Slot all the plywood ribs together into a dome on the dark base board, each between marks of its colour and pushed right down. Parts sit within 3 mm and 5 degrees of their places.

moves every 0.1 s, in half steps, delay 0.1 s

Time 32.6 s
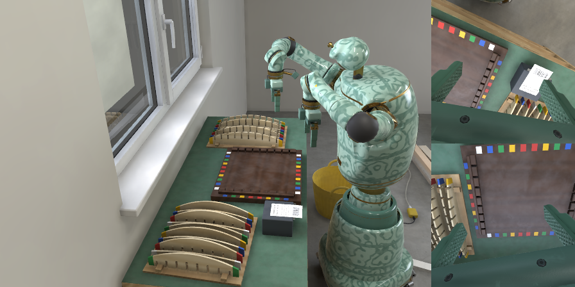C527 R550672678500600500499500400110e573623746 L573675602500600501499501400110e597634534

hold
R500506500 L500506500e504498499
R498520501e491520502 L498520501e504504499
R497538500e487536503 L497536500e502516499
R497550500499500498500e482546504 L497548500500500497500e502522499
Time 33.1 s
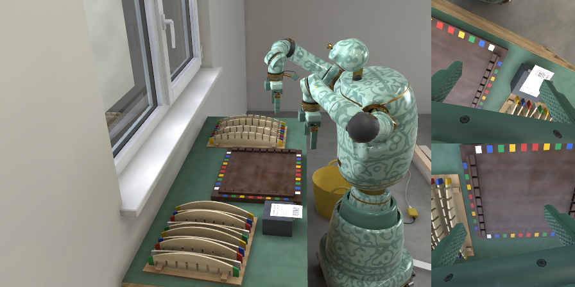C527 R550675678500600500499500400110e572625746 L573678602500600501499501400110e597634534

R500550500e481548505 L500550500e504520499
R501538502500500500500e485540504 L501538502e508512501
R504534502e485538504 L503534500e514508502
R504532499e485538504 L504532499e521504504
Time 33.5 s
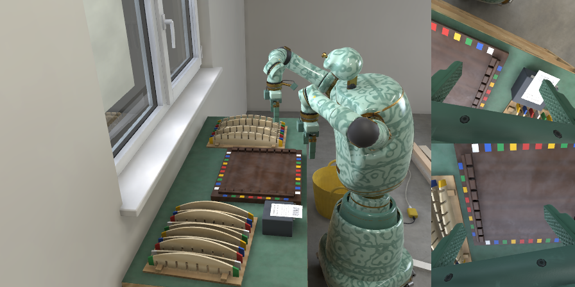C527 R549685678501600500499500400110e569634747 L573688602501600501499501400110e598638534

R504522499e488532501 L504522499500500503500e522502506
R506504501501500502500e496514501 Le515500503
hold
L503498500
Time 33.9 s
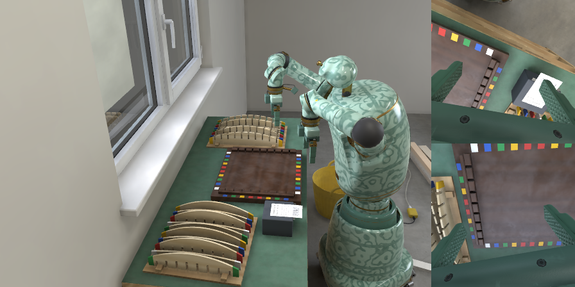C527 R550688678500600500499500400110e567641747 L573692602500600501499501400110e602639535

hold
R497502500
R498500501500506500460 L496502495500500500460
R499500506500520500460 L485506481500496500460e495524486
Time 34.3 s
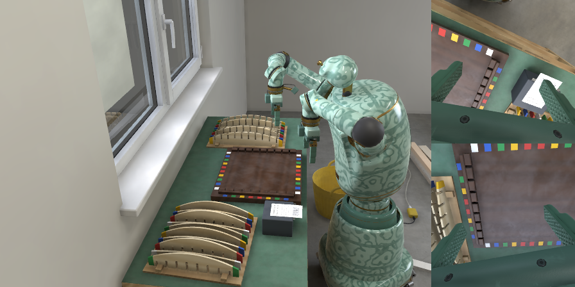C527 R550688678500600500498500400110e567640747 L573692602500600501499501400110e602639535

R499502511500534500460 L469512463500494500460e490546477
R494504515500540500460 L451518447500494500460e489564470
R492504519500540500464 L438522434500494500464e495568471
R493502523500538500500 L434524425498492501500e500560477
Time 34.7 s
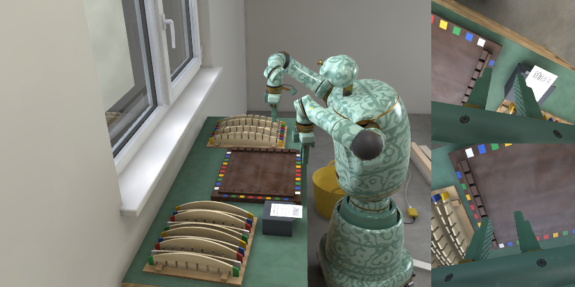C527 R549689680500600500474500403025e567641749 L565695594500600501503501400025e600647531

R492502526500538500500 L431524422498492501500e505542484
R491504530500540500500 L431524422498494501500e504530489
R490506533500538500500 L433526423498494501500e499526493
R488506537500538500500 L430526423498492501500e492526496
